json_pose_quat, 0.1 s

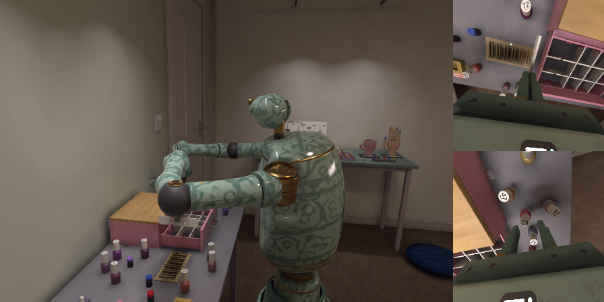R 568 -259 110, 1 0 -100, 0 -100 0, 38. L 453 135 159, 0 1 -100, 1 -100 -1, 3. Base. Camera 97 1113 661, 17 -96 -23, -98 -18 1
{"right": {"position": [0.568, -0.259, 0.110], "rotation": [0.002, -1.000, 0.001, -0.005], "gripper": 0.038}, "left": {"position": [0.453, 0.135, 0.159], "rotation": [0.005, -1.000, -0.005, 0.002], "gripper": 0.003}, "base": [0.000, 0.000, 0.000]}

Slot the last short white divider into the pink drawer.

{"left": {"position": [0.456, 0.081, 0.163], "rotation": [0.003, -1.000, -0.005, 0.001], "gripper": 0.000}}
